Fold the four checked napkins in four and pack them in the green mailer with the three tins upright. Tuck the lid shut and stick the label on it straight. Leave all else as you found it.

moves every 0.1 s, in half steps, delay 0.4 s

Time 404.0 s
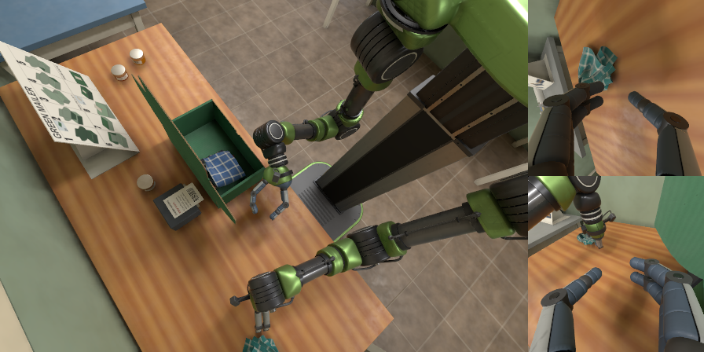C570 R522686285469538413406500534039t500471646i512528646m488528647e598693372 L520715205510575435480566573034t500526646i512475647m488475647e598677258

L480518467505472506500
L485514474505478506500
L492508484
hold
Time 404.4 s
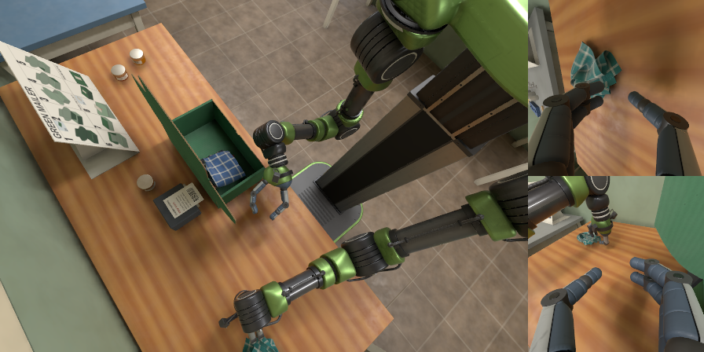C570 R522686285469538413406500534039t500471646i512528646m488528647e598693372 L515720198520578441461562568034t500526646i512475647m488475647e590669252

hold
hold
hold
hold
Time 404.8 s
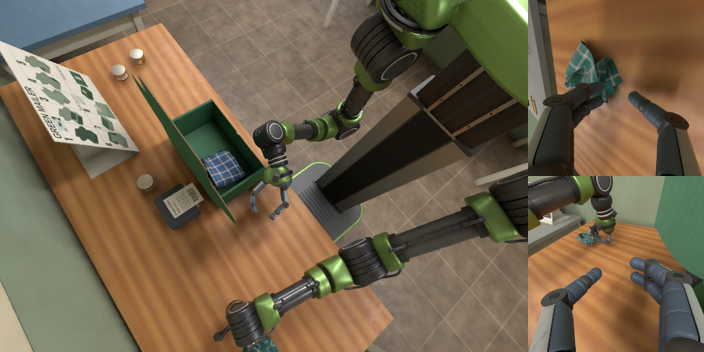C570 R522686285469538413406500534039t500471646i512528646m488528647e598693372 L513722194524580445453559565034t500526646i512475647m488475647e587665249

L506498499496508497500i500499500
L511498499493518494500t500502500i500498500m500499500
L518498500489528490500
L522498500485536487500t500502500i500498500m500498500
L524496500482540486500
L526496499482542486500t500502500i500498500m500498500
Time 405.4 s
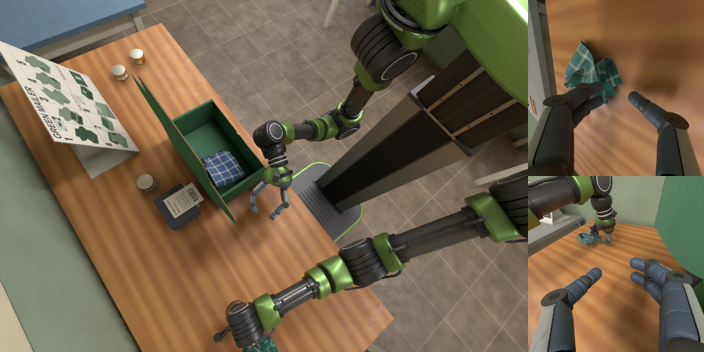C570 R522686285469538413406500534039t500471646i512528646m488528647e598693372 L513722194523579444455560566034t500526646i512475647m488475647e587666249

L526496499484542485500m500498500
L525498497485538487500t500502500i500498500m500498500
L524498495488532488500m500498500
L521498492489526492500t500501500
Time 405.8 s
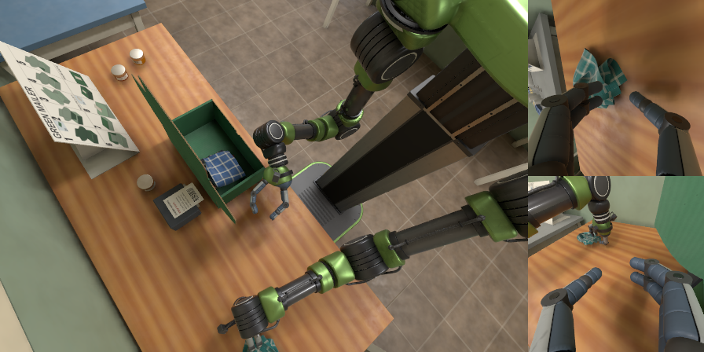C570 R522686285469538413406500534039t500471646i512528646m488528647e598693372 L516721194516573433473568568038t500528646i512473647m488473647e592671253

L517500490493518494500
L516504486496510495500
L512510483
L509512482
